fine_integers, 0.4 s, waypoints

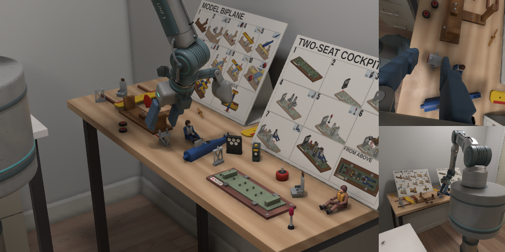R 487 -234 71, 18 50 -85, 93 -37 -2, 50. Base. Camera -646 -1339 726, 68 62 -39, 66 -75 -4
48654,-23351,7087,-22770,-15351,-6365,5000,0,0,0

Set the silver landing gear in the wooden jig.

49147,-22231,2486,-22926,-15268,-6525,5000,0,0,0
